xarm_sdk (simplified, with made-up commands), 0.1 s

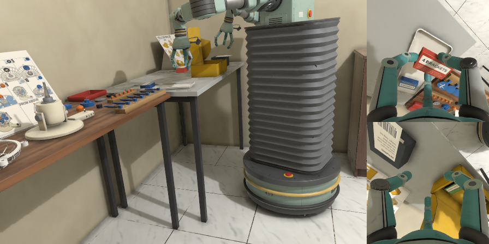R 517 -114 926, 34 -1 -94, -45 88 -17, 75, tips 0 -46 147, 39 23 147, -39 23 146. L 365 455 864, 0 0 -100, -100 6 0, 47, tips 0 31 146, 26 -15 146, -28 -17 146. Base. Camera -658 1530 1029, 67 -68 -30, -73 -68 -10
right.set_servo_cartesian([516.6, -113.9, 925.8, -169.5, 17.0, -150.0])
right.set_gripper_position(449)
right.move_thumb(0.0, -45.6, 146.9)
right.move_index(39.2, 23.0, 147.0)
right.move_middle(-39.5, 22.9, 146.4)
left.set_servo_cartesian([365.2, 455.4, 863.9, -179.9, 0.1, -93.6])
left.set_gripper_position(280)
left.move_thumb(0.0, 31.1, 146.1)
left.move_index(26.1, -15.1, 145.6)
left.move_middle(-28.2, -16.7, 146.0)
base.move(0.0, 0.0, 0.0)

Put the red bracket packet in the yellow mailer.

right.set_servo_cartesian([516.6, -113.8, 925.6, -169.5, 17.0, -150.0])
right.set_gripper_position(451)
right.move_thumb(0.0, -46.3, 146.9)
right.move_index(39.3, 23.0, 146.9)
right.move_middle(-39.5, 23.1, 146.4)
left.set_servo_cartesian([364.9, 455.4, 878.2, -180.1, 0.1, -93.7])
left.set_gripper_position(193)
left.move_thumb(0.0, 19.9, 142.3)
left.move_index(12.3, -7.1, 140.1)
left.move_middle(-13.1, -6.0, 140.0)
base.move(-0.1, 0.0, 0.0)
